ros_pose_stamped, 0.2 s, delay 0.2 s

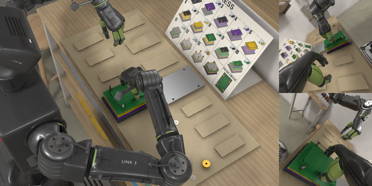R 392 3 76, 9 7 -99, -1 100 7, 63, tips 15 8 124, 24 86 125, 6 85 125, -10 43 56, -22 42 51. L 435 220 129, 0 -1 -100, -26 96 -1, 36, tips 15 -23 124, 24 -74 125, 6 -74 125, -10 -40 65, -21 -39 59. Base. Camera 3 -709 1191, 30 50 -81, 85 -52 0
right_pose: {position: {x: 0.3921, y: 0.0028, z: 0.0757}, orientation: {x: -0.005, y: 0.998, z: 0.034, w: 0.044}}
right_gripper: {position: 0.0627}
right_thumb: {thumb_x: 0.0150, thumb_y: 0.0079, thumb_z: 0.1242}
right_index: {index_x: 0.0237, index_y: 0.0856, index_z: 0.1251}
right_middle: {middle_x: 0.0059, middle_y: 0.0855, middle_z: 0.1249}
right_ring: {ring_x: -0.0098, ring_y: 0.0430, ring_z: 0.0557}
right_little: {little_x: -0.0219, little_y: 0.0419, little_z: 0.0511}
left_pose: {position: {x: 0.4348, y: 0.2197, z: 0.1293}, orientation: {x: -0.133, y: 0.991, z: -0.003, w: 0.000}}
left_gripper: {position: 0.0357}
left_thumb: {thumb_x: 0.0155, thumb_y: -0.0231, thumb_z: 0.1237}
left_index: {index_x: 0.0238, index_y: -0.0738, index_z: 0.1251}
left_middle: {middle_x: 0.0061, middle_y: -0.0739, middle_z: 0.1249}
left_ring: {ring_x: -0.0097, ring_y: -0.0400, ring_z: 0.0653}
left_little: {little_x: -0.0210, little_y: -0.0394, little_z: 0.0588}
base: {forward: 0.0000, left: 0.0000, turn_left: 0.000}

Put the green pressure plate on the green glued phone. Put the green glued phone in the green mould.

right_pose: {position: {x: 0.3906, y: 0.0039, z: 0.0724}, orientation: {x: -0.004, y: 0.998, z: 0.008, w: 0.059}}
right_gripper: {position: 0.0471}
right_thumb: {thumb_x: 0.0156, thumb_y: 0.0289, thumb_z: 0.1222}
right_index: {index_x: 0.0233, index_y: 0.0763, index_z: 0.1253}
right_middle: {middle_x: 0.0056, middle_y: 0.0743, middle_z: 0.1230}
right_ring: {ring_x: -0.0099, ring_y: 0.0433, ring_z: 0.0555}
right_little: {little_x: -0.0215, little_y: 0.0419, little_z: 0.0511}
left_pose: {position: {x: 0.4349, y: 0.2194, z: 0.1293}, orientation: {x: -0.133, y: 0.991, z: -0.003, w: 0.000}}
left_gripper: {position: 0.0449}
left_thumb: {thumb_x: 0.0148, thumb_y: -0.0168, thumb_z: 0.1245}
left_index: {index_x: 0.0237, index_y: -0.0769, index_z: 0.1257}
left_middle: {middle_x: 0.0061, middle_y: -0.0764, middle_z: 0.1255}
left_ring: {ring_x: -0.0098, ring_y: -0.0402, ring_z: 0.0656}
left_little: {little_x: -0.0213, little_y: -0.0398, little_z: 0.0597}
base: {forward: 0.0001, left: -0.0001, turn_left: 0.000}
